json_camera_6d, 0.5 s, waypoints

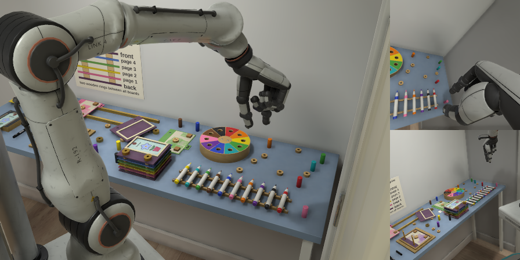R 163 -26 1014, 0 90 43, 89 -20 41, 6, tips 29 47 178, 31 104 184, 8 46 103, -14 54 83, -31 53 78. Base. Camera 811, 0 -86 -52
{"arm": {"position": [0.163, -0.026, 1.014], "rotation": [-0.453, -0.382, 0.805, 0.891, -0.198, 0.408], "gripper": 0.006, "thumb": [0.029, 0.047, 0.178], "index": [0.031, 0.104, 0.184], "middle": [0.008, 0.046, 0.103], "ring": [-0.014, 0.054, 0.083], "little": [-0.031, 0.053, 0.078]}, "base": [0.000, 0.000, 0.000]}

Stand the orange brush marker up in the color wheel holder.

{"arm": {"position": [0.172, -0.037, 1.059], "rotation": [-0.059, -0.288, 0.956, 0.997, 0.023, 0.068], "gripper": 0.009, "thumb": [0.029, 0.047, 0.177], "index": [0.031, 0.107, 0.184], "middle": [0.008, 0.053, 0.095], "ring": [-0.014, 0.054, 0.083], "little": [-0.030, 0.053, 0.078]}, "base": [0.000, 0.000, 0.000]}
